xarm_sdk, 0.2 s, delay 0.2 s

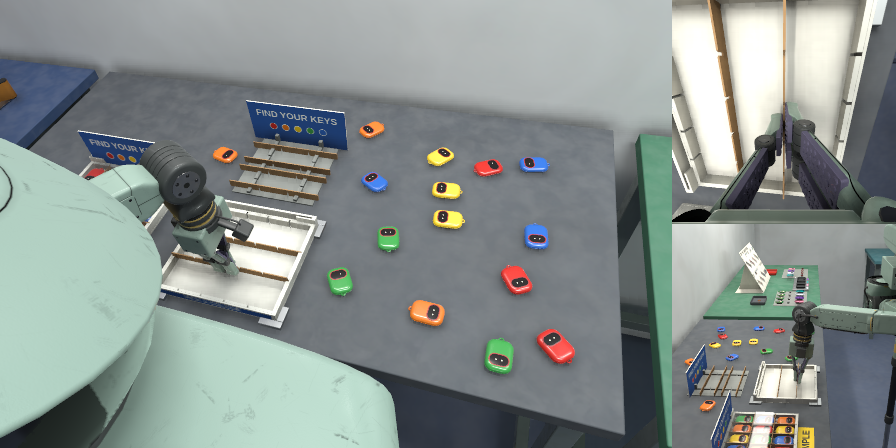R 546 205 35, 10 0 -99, -99 0 -10, 1. Base. Camera 117 -201 736, 60 26 -75, 30 -95 -9
arm.set_servo_cartesian([546.4, 205.2, 34.9, -174.1, 0.0, -90.2])
arm.set_gripper_position(9)
base.move(0.0, 0.0, 0.0)

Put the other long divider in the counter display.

arm.set_servo_cartesian([547.8, 204.7, 25.7, -179.7, 0.0, -90.3])
arm.set_gripper_position(0)
base.move(0.0, 0.1, 0.0)
